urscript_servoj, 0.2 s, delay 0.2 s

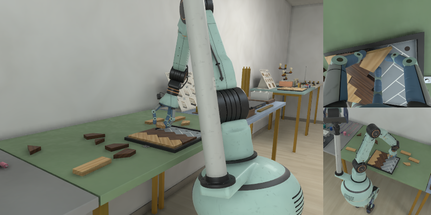R joints 37 12 121 36 42 69, 352 -188 841, 20 20 -96, -67 -69 -29, 44, tips 0 -37 147, 21 16 145, -21 16 145. Torso joints 147. Base. Camera -373 793 1130, 59 -79 -17, -80 -60 2
servoj([0.6491, 0.2062, 2.1039, 0.6361, 0.7329, 1.2111])
rq_move(176)
set_thumb([0.000, -0.037, 0.147])
set_index([0.021, 0.016, 0.145])
set_middle([-0.021, 0.016, 0.145])
set_torso([0.147])
set_base([0.000, 0.000, 0.0000])

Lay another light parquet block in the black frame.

servoj([0.6462, 0.2322, 2.1118, 0.6607, 0.7043, 1.1815])
rq_move(202)
set_thumb([0.000, -0.026, 0.145])
set_index([0.016, 0.009, 0.142])
set_middle([-0.017, 0.009, 0.142])
